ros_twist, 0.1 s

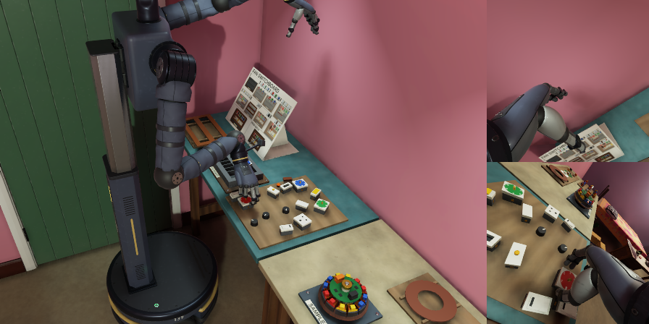R 302 -298 851, -1 0 -100, 3 -100 0, 50, tips 15 14 124, 24 79 126, 6 79 125, -10 40 66, -21 39 59. L 607 -65 1371, 0 0 -100, -100 0 0, 96, tips 15 12 123, 21 -106 124, 4 -106 125, -13 -107 122, -28 -104 102. Base. Camera -242 -1384 1853, 35 74 -57, 91 -41 3

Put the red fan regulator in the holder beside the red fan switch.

right_twist: {linear: {x: -0.002, y: 0.001, z: -0.053}, angular: {x: 0.00, y: 0.00, z: 0.00}}
right_gripper: {position: 0.050}
right_thumb: {thumb_x: 0.000, thumb_y: 0.000, thumb_z: 0.000}
right_index: {index_x: 0.000, index_y: 0.000, index_z: 0.000}
right_middle: {middle_x: 0.000, middle_y: 0.000, middle_z: 0.000}
right_ring: {ring_x: 0.000, ring_y: 0.000, ring_z: 0.000}
right_little: {little_x: 0.000, little_y: 0.000, little_z: 0.000}
left_twist: {linear: {x: 0.000, y: 0.000, z: 0.000}, angular: {x: 0.00, y: 0.00, z: 0.00}}
left_gripper: {position: 0.096}
left_thumb: {thumb_x: 0.000, thumb_y: 0.000, thumb_z: 0.000}
left_index: {index_x: 0.000, index_y: 0.000, index_z: 0.000}
left_middle: {middle_x: 0.000, middle_y: 0.000, middle_z: 0.000}
left_ring: {ring_x: 0.000, ring_y: 0.000, ring_z: 0.000}
left_little: {little_x: 0.000, little_y: 0.000, little_z: 0.000}
cmd_vel: {linear: {x: 0.000, y: 0.000}, angular: {z: 0.00}}
